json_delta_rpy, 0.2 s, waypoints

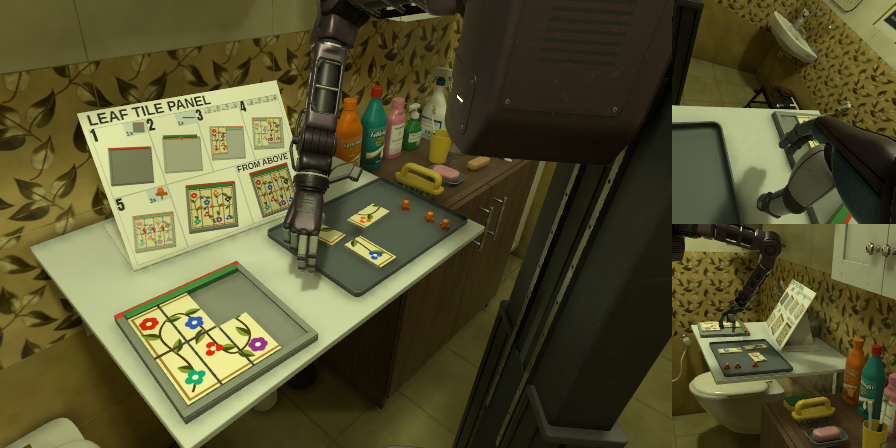R 292 -162 67, 1 2 -100, 7 100 2, 56, tips 13 5 104, 20 74 105, 5 73 105, -8 34 55, -18 33 50. Base. Camera 229 502 577, 3 -83 -55, -100 -7 5

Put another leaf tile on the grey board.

{"arm": {"position": {"x": -5.5, "y": -12.2, "z": -0.2}, "rotation": {"roll": -0.7, "pitch": 0.3, "yaw": 3.0}, "thumb": {"thumb_x": -0.1, "thumb_y": 0.3, "thumb_z": 0.5}, "index": {"index_x": -0.1, "index_y": -0.3, "index_z": 0.0}, "middle": {"middle_x": 0.0, "middle_y": 0.2, "middle_z": 0.0}, "little": {"little_x": 0.5, "little_y": -0.1, "little_z": -0.4}}, "base": {"forward": -0.1, "left": 0.0, "turn_left": 0.0}}
